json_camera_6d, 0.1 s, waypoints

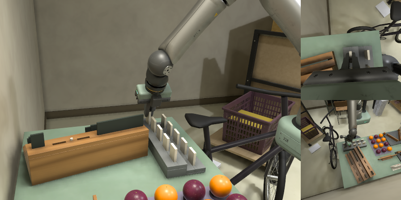R -6 44 1026, -16 69 70, 95 -7 30, 7. Camera 501, 4 -93 -37
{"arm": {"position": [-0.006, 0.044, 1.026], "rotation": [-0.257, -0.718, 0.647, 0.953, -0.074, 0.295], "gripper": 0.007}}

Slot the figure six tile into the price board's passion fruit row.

{"arm": {"position": [-0.015, 0.025, 1.019], "rotation": [-0.257, -0.717, 0.648, 0.952, -0.074, 0.296], "gripper": 0.000}}
